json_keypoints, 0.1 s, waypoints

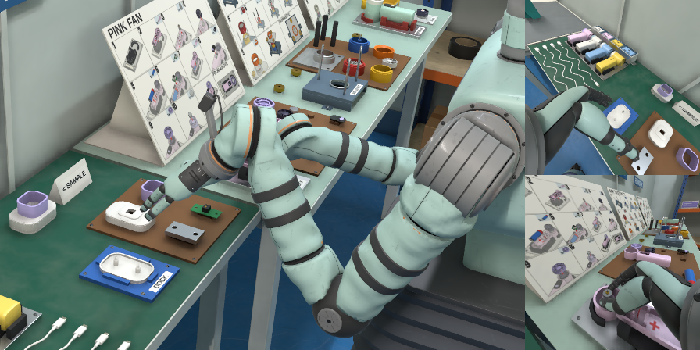R 545 -215 41, 71 13 -69, 19 -98 1, 6, tips 13 27 104, 13 54 105, 6 37 53. L 486 178 175, 51 -56 -66, -36 -83 43, 81, tips 13 10 103, 18 -89 104, 3 -90 105. Base. Camera -34 1239 897, 29 -82 -50, -92 -38 10
{"right": {"points": [459.3, -230.7, 124.0, 542.4, -202.1, 41.2, 547.4, -228.0, 41.5], "thumb": [13.1, 26.7, 104.3], "index": [12.8, 53.9, 105.0], "middle": [5.7, 37.4, 52.7]}, "left": {"points": [425.4, 244.4, 253.5, 468.5, 135.8, 196.4, 504.2, 219.2, 153.1], "thumb": [12.7, 10.3, 103.3], "index": [17.8, -89.1, 104.3], "middle": [3.4, -89.6, 105.2]}, "base": [0.0, 0.0, 0.000]}

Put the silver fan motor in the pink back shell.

{"right": {"points": [459.0, -230.9, 131.2, 542.1, -202.1, 48.6, 547.1, -228.2, 48.8], "thumb": [13.2, 27.1, 104.1], "index": [12.9, 53.4, 104.7], "middle": [5.7, 37.5, 52.6]}, "left": {"points": [425.1, 244.7, 253.2, 468.3, 135.8, 196.5, 504.3, 219.2, 153.1]}, "base": [0.0, 1.1, 0.001]}
